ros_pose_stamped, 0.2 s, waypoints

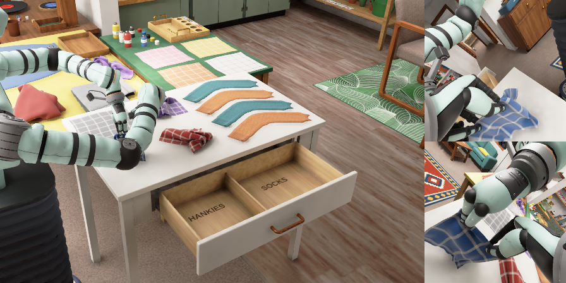R 519 11 970, -1 -1 -100, -2 100 -1, 0, tips 13 30 105, 14 42 105, 5 38 52. L 450 9 972, 0 0 -100, -1 100 0, 0, tips 13 -31 105, 15 -42 105, 5 -38 53. Base. Camera -6 -1325 1853, 44 71 -55, 85 -52 2
right_pose: {position: {x: 0.5194, y: 0.0114, z: 0.9703}, orientation: {x: 0.009, y: -1.000, z: 0.003, w: 0.003}}
right_gripper: {position: 0.0000}
right_thumb: {thumb_x: 0.0131, thumb_y: 0.0299, thumb_z: 0.1046}
right_index: {index_x: 0.0141, index_y: 0.0420, index_z: 0.1052}
right_middle: {middle_x: 0.0053, middle_y: 0.0377, middle_z: 0.0525}
left_pose: {position: {x: 0.4504, y: 0.0090, z: 0.9715}, orientation: {x: 0.007, y: -1.000, z: 0.002, w: 0.002}}
left_gripper: {position: 0.0000}
left_thumb: {thumb_x: 0.0130, thumb_y: -0.0305, thumb_z: 0.1049}
left_index: {index_x: 0.0147, index_y: -0.0422, index_z: 0.1053}
left_middle: {middle_x: 0.0054, middle_y: -0.0381, middle_z: 0.0526}
base: {forward: 0.0000, left: 0.0000, turn_left: 0.000}

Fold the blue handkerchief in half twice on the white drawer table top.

right_pose: {position: {x: 0.5194, y: 0.0113, z: 0.9700}, orientation: {x: 0.009, y: -1.000, z: 0.003, w: 0.003}}
right_gripper: {position: 0.0003}
right_thumb: {thumb_x: 0.0150, thumb_y: 0.0476, thumb_z: 0.0980}
right_index: {index_x: 0.0180, index_y: 0.0238, index_z: 0.0964}
right_middle: {middle_x: 0.0053, middle_y: 0.0377, middle_z: 0.0524}
left_pose: {position: {x: 0.4504, y: 0.0089, z: 0.9712}, orientation: {x: 0.007, y: -1.000, z: 0.002, w: 0.002}}
left_thumb: {thumb_x: 0.0148, thumb_y: -0.0499, thumb_z: 0.0972}
left_index: {index_x: 0.0175, index_y: -0.0229, index_z: 0.0961}
left_middle: {middle_x: 0.0054, middle_y: -0.0381, middle_z: 0.0525}
base: {forward: 0.0000, left: 0.0001, turn_left: 0.000}
